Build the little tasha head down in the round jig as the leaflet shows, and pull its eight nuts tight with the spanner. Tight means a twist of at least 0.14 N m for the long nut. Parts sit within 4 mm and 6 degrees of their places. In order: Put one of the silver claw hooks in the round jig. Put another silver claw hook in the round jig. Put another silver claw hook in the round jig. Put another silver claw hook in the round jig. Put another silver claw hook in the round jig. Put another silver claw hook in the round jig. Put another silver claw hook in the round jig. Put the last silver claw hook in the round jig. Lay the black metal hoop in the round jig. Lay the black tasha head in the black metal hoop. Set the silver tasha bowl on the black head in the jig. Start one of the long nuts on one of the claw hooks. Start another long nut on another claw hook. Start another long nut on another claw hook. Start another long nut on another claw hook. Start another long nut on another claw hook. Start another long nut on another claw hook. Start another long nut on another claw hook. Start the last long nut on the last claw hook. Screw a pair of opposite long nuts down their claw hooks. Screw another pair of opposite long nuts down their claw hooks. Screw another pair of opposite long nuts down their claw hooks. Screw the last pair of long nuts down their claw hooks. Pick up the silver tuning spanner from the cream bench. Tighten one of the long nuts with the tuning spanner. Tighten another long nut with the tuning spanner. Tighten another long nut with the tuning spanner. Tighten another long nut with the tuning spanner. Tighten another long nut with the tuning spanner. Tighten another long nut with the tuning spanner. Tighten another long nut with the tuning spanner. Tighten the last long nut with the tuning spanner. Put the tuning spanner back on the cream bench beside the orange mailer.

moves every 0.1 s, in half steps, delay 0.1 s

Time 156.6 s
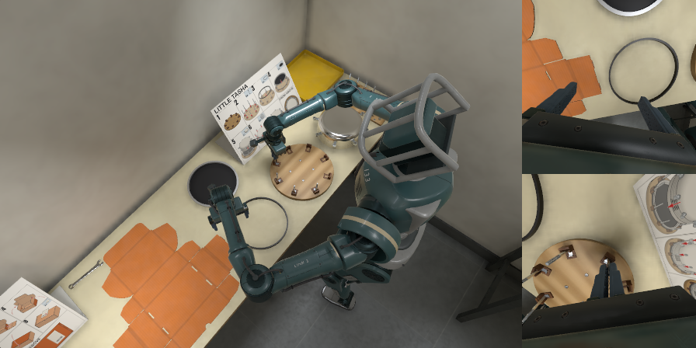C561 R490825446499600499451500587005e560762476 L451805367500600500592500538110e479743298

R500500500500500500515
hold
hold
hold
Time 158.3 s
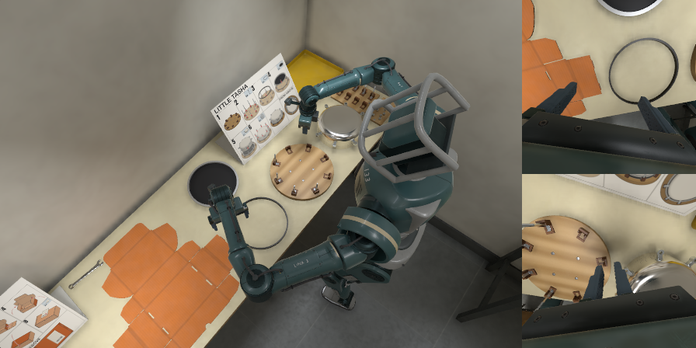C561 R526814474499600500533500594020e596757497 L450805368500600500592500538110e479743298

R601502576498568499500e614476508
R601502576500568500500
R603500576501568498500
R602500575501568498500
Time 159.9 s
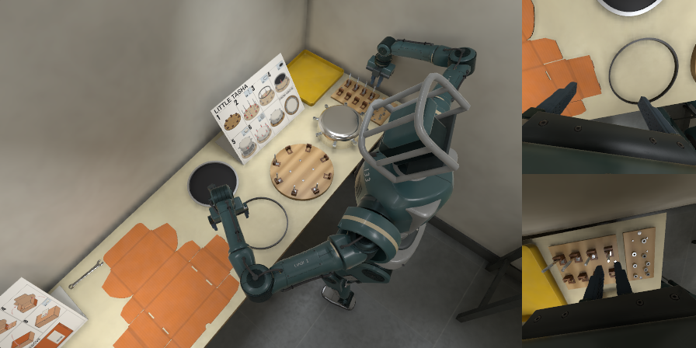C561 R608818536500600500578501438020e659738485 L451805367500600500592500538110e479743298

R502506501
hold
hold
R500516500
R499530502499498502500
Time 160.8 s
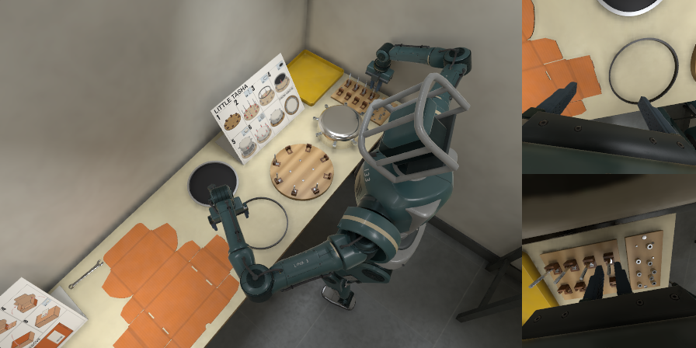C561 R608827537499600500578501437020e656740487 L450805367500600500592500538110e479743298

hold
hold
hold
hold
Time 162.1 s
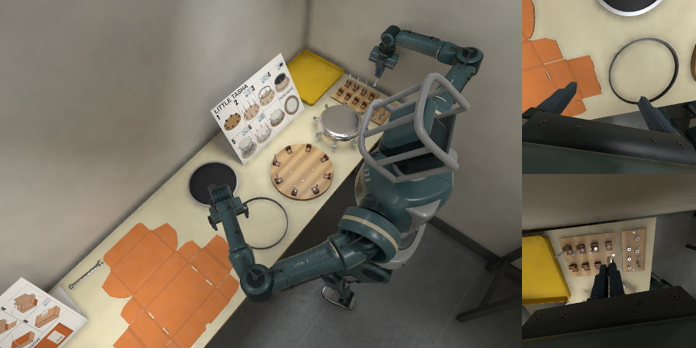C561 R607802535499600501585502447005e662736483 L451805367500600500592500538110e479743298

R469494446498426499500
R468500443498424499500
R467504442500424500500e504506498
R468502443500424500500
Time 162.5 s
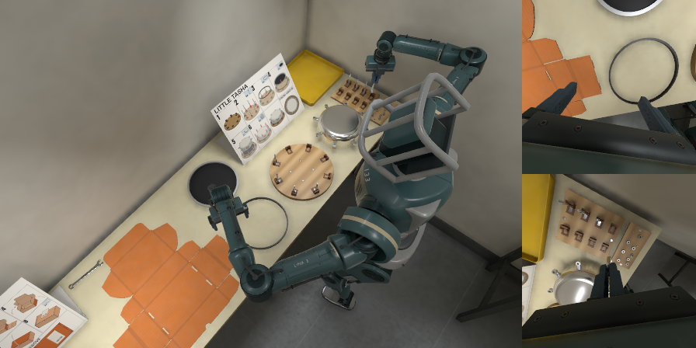C561 R600800522499600501600501502005e663735481 L450805367500600500592500538110e479743298

R467500445500424500500
R468502443498424499500
R467502445498424499500
R469500446500426500500
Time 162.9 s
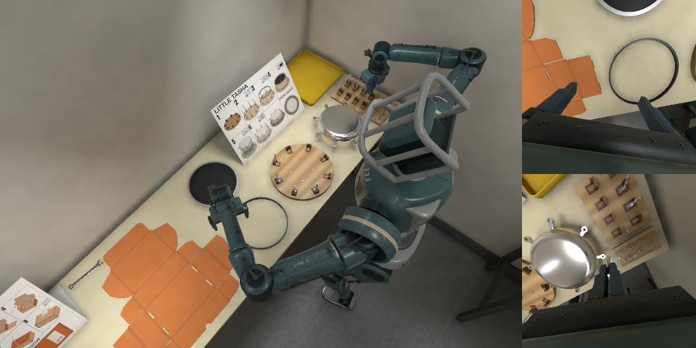C561 R593800509499600501582500557005e663736481 L450805367500600500592500538110e479743298

R469500446499426502500
R468502443499424502500
R468502443500424500500
R467500445500424500500
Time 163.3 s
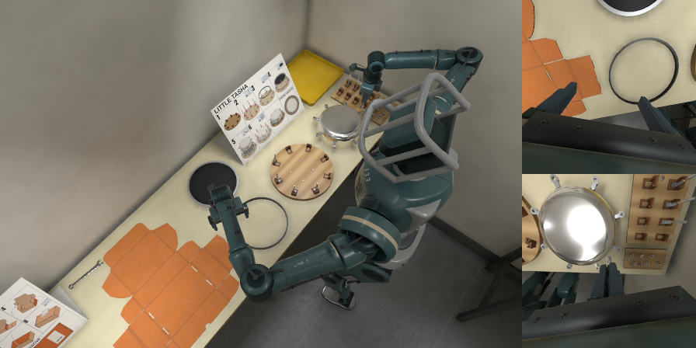C561 R586801497499600500537500593005e661736483 L451805367500600500592500538110e479743298

R467500445498426499500
R468502443498424499500
R470502444500424500500
R467500445500424500500
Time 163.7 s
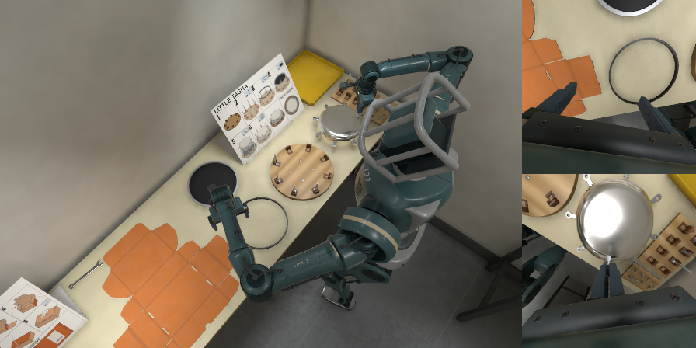C561 R579801484499600500479500598005e655739488 L450805367500600500592500538110e479743298

R467500445500426500500
R469502446500426500500
R470502444500424500500
R467500445499426502500
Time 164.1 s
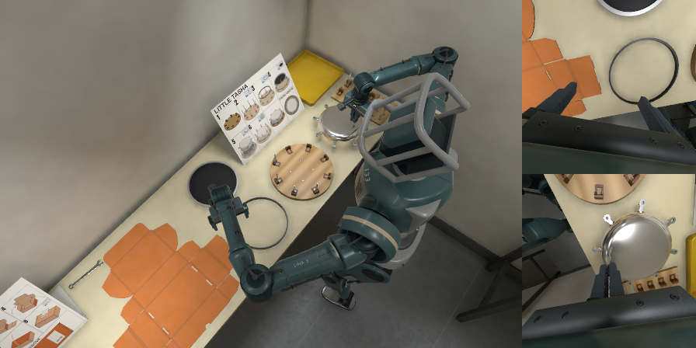C561 R572801472499600500428500570005e646744493 L450805367500600500592500538110e479743298

R463500447499424502500e435518522
R461500450500424500500e426516521
R461500450500424500500
R463502447500426500500
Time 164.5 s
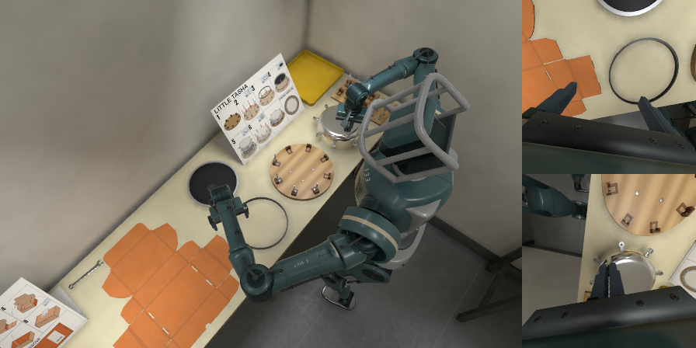C561 R564801460499600500402499518005e631748498 L450805367500600500592500538110e479743298

R465502444500424500500
R467500442499424502500
R471500442499426502500
R474502442500424500500e418510494
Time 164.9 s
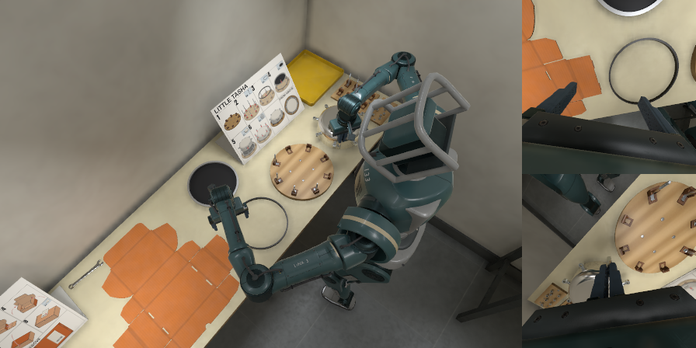C561 R556801447499600499408499461005e614753499 L450805367500600499592500538110e479743298

R474502442500424500500e415506487
R474502442500426500500
R473514444499426502500
R473530451499434502500
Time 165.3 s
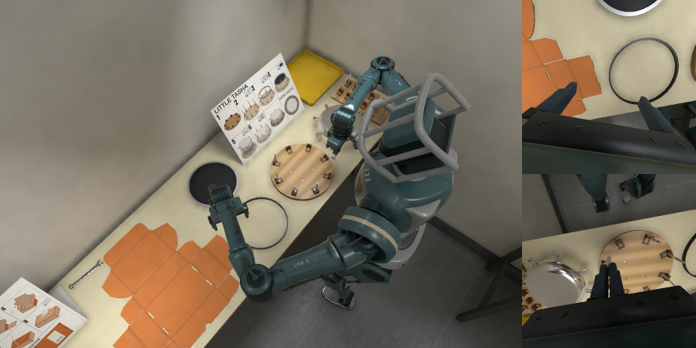C561 R550802434499600500445499417005e595756497 L450805367500600499592500538110e479743298

R482550466499454502500
R491564485500478500500
R498558496
R500540500
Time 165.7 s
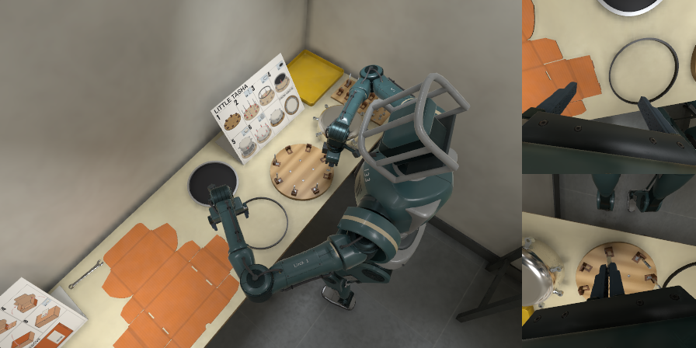C561 R547814428500600499471499404005e587762493 L450805367500600500592500538110e479743298

R500520500499500502500
hold
hold
hold
R500510500501502498500
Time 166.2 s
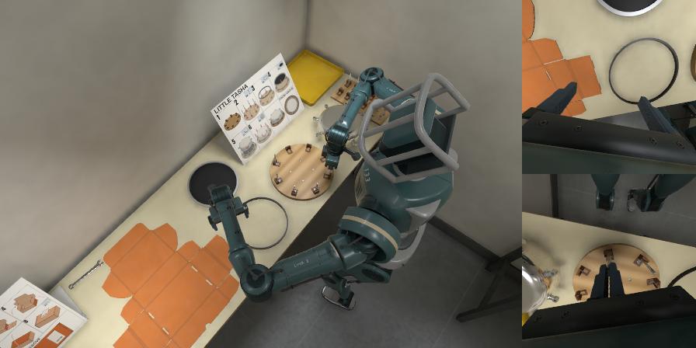C561 R547818428499600499471499404005e588765492 L451805367500600500592500538110e479743298

R500520500502502497500
R500526500
R500526500
R500524500
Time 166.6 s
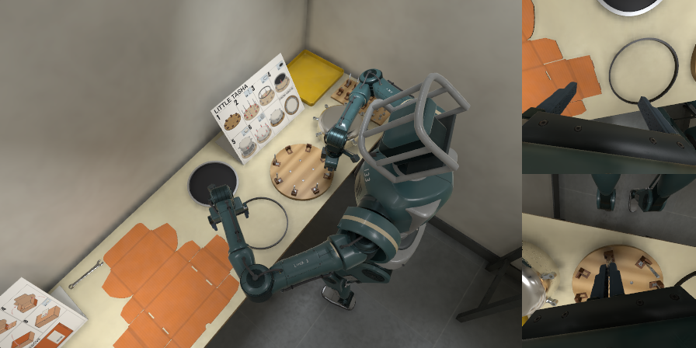C561 R547821428500600500471500404005e587766492 L450805367500600500592500538110e479743298

R500520500
R500510500
hold
hold
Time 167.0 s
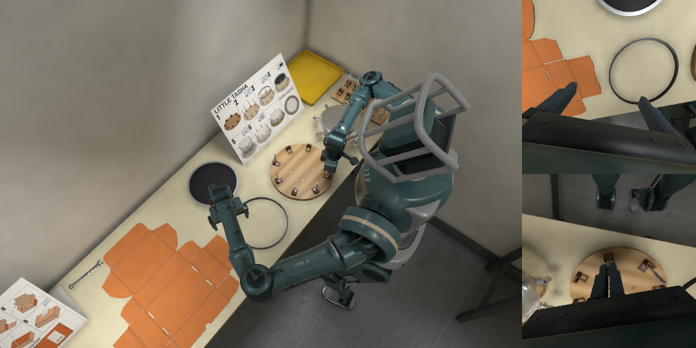C561 R547825428500600500471500404005e588768491 L450805367500600500592500538110e479743298

R501500498500500500515
hold
R500500500
hold
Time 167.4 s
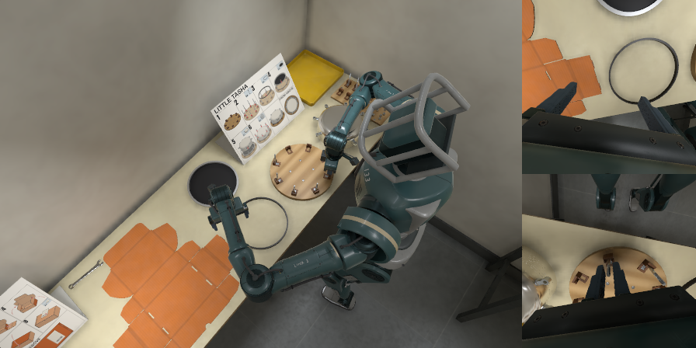C561 R547825428500600500471500404019e588768491 L450805367500600500592500538110e479743298

hold
hold
R500476500
R502454504500506500500
R512450525502528501500
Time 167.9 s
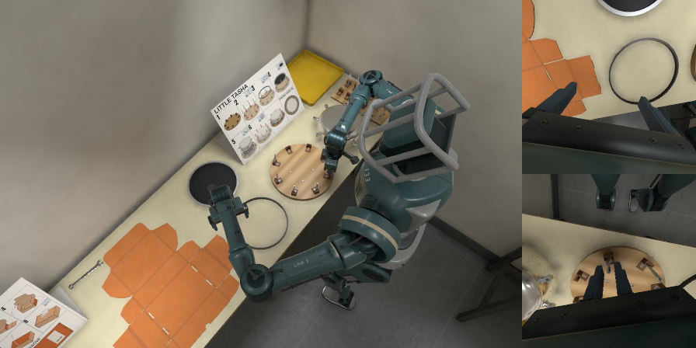C561 R547822428500600500470500405020e588767491 L450805367500600500592500538110e479743298

R523456549500556500500
R532474571500580500500
R539494583500592500500
R542500588500598500500
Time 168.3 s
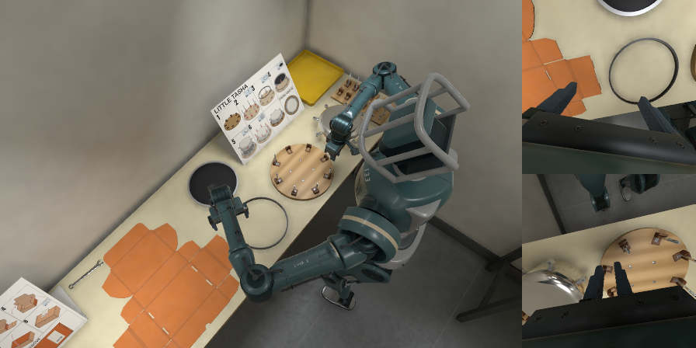C561 R552814440500600500429500429020e599762496 L450805367500600500592500538110e479743298

R542500588501600498500
R541502590501600498500
R541502590502600501500
R541500587502600501500
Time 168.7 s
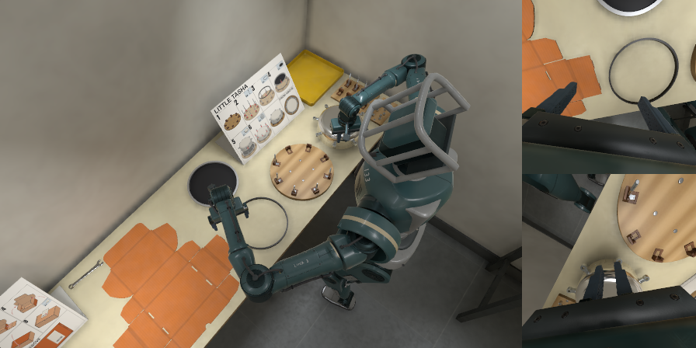C561 R562815460500600500400500499020e625756498 L450805367500600500592500538110e479743298

R541500590500600500500
R540502589500598500500
R540500589502600501500
R542500588500602500500
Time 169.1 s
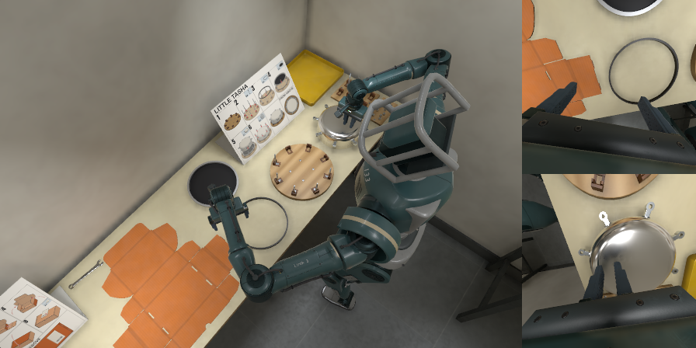C561 R571815480499600500428500569020e643747494 L450805367500600500592500538110e479743298

R541500590500600500500
R541502590500600500500
R541502590500600500500
R541500590500600500500
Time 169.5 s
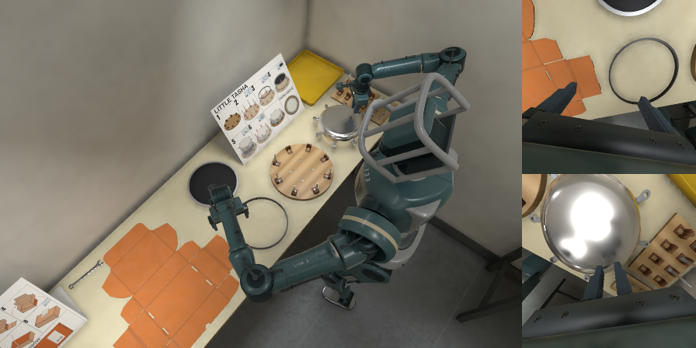C561 R580815500499600500497500600020e652741490 L450805367500600500592500538110e479743298

R541500590500600500500
R540500589501600498500
R541500590501600498500
R540500589502598501500
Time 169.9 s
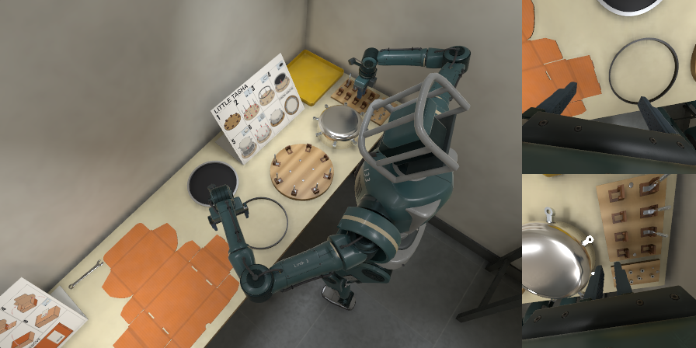C561 R589815520499600500568501573020e654739488 L451805367500600500592500538110e479743298

R540502589502598501500
R539508583500594500500
R534514573500582500500
R521520548500554500500
